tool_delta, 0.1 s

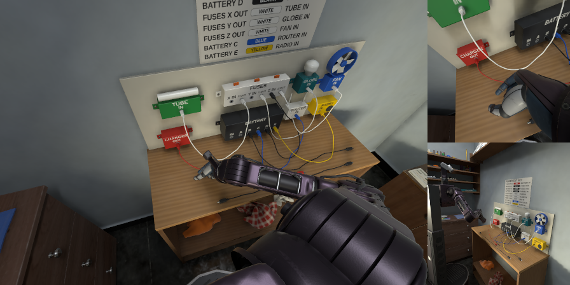R -52 573 334, -75 66 -7, 28 41 87, 12, tips 12 22 105, 13 57 106, 5 36 62, -9 34 55, -18 33 50. Base. Head -37 50. Camera 1498, 0 77 64, 100 0 0

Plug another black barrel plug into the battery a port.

R470496471501487473500t500499500i499500500m500500500r500500500l500500500 B500500500
